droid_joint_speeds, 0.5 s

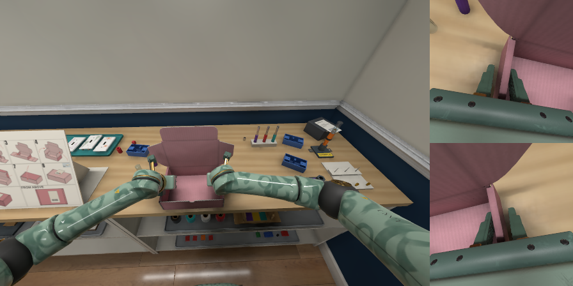R joints 59 19 -84 100 50 -100 113, 504 -41 28, 57 -1 -82, -1 -100 0, 26. L joints 38 40 -58 113 45 -91 88, 495 186 29, 56 -1 -83, 0 -100 2, 26. Torso joints 329. Base. Head -2 43. Camera 152 -3 570, 73 -3 -68, -3 -100 0

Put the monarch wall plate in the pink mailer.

[0.18, 0.19, 0.23, 0.33, 0.63, -0.12, 0.00, 0.76, 0.37, 0.10, 0.20, 0.25, 1.16, -0.65, 0.40, 0.76, 0.000, 0.000, 0.000, 0.000, 0.00, 0.00]
